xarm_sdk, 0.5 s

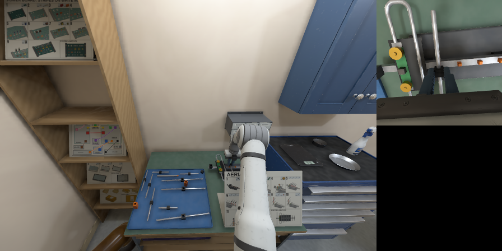R 676 -182 891, 0 0 -100, -1 -100 0, 17. Base. Camera 14 148 1619, 86 -2 -51, -2 -100 0
arm.set_servo_cartesian([675.9, -181.7, 890.9, -179.8, -0.2, -0.5])
arm.set_gripper_position(133)
base.move(0.0, 0.0, 0.0)

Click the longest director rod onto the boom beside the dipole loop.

arm.set_servo_cartesian([678.5, -181.8, 873.5, -179.8, -0.3, -0.5])
arm.set_gripper_position(2)
base.move(0.1, 0.0, 0.0)
